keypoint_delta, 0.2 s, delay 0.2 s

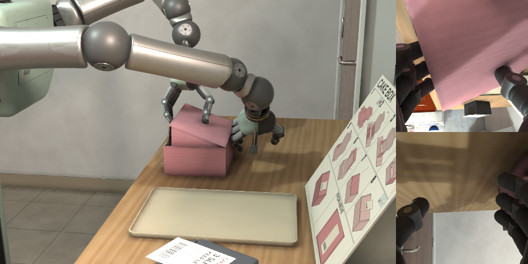R 148 462 1383, 8 71 70, -99 1 11, 72, tips 0 -45 145, 23 44 147, 0 44 146, -23 44 147. L -32 400 1375, 1 87 -50, 98 -10 -16, 67, tips 0 45 145, 23 -41 147, 0 -39 147, -23 -37 147. Base. Camera 508, 0 30 95, 100 2 0

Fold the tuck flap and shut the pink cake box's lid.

R500500500504500499496500500t500500500i500500500m500500501r500501500 L508502499471514503460486506t500502500i500498500m500496500r500496500
